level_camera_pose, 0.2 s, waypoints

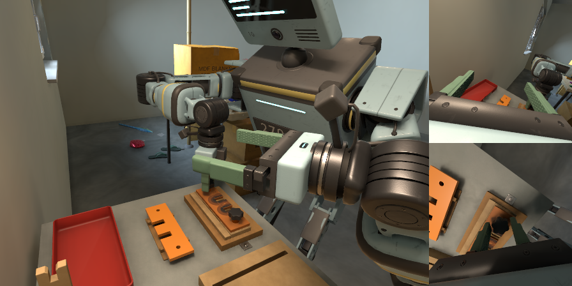R -3 386 628, -1 100 0, 27 1 96, 42. L 22 146 332, -85 7 53, 53 -1 85, 110. Base. Camera 453, 1 38 92, 100 -4 0
R499596407499600500527501596042 L505537333415507553553499585110 B500500500

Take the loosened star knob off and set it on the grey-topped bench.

R499596407499600500527501596020 L505536333415508553553499585110
